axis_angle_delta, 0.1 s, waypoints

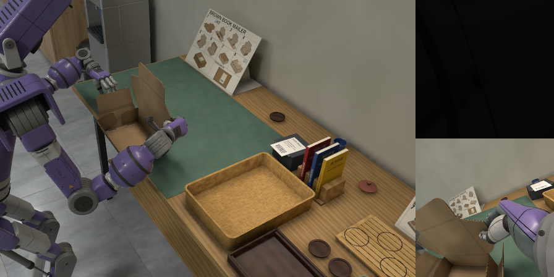R 546 -157 971, 18 89 -42, 98 -16 9, 0, tips 16 39 124, 21 52 125, 5 51 125, -12 49 122. L 469 224 899, 7 -59 -81, -10 80 -59, 59, tips 15 -10 124, 21 -84 125, 4 -84 125, -12 -85 122. Base. Camera -107 -1296 1894, 47 64 -60, 82 -57 4

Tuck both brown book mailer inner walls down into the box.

right position: 0.1 0.0 -0.3; rotation: -0.21 0.98 -0.05 1.0; thumb: -0.5 1.6 -0.6; index: -0.1 -0.9 -0.4; middle: -0.1 -0.5 -0.2; ring: 0.1 -0.6 -0.3
left position: 0.3 -4.2 2.0; rotation: 0.16 0.01 -0.99 7.5; gripper: 6.0; thumb: 0.0 0.1 0.0; index: 0.0 0.0 0.0; middle: 0.0 0.0 0.0; ring: 0.0 0.0 0.0
base: 0.0 0.0 0.0
